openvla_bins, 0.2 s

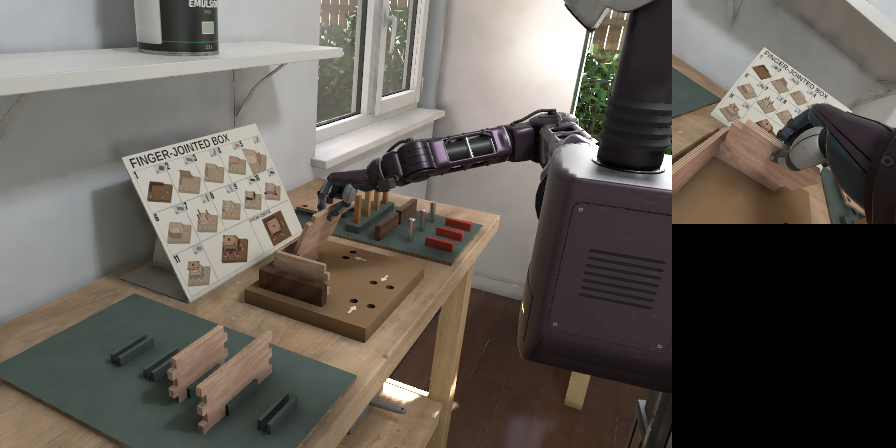R -17 -23 1084, -46 81 35, -79 -56 25, 4, tips 13 30 105, 20 47 105, 5 47 106, -9 35 47, -18 35 43. Base. Camera 549, 5 -93 -37

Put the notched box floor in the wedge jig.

125 146 134 128 127 130 0 128 128 128 128 128 128 128 128 128 128 128 128 128 128 128 128 128 128
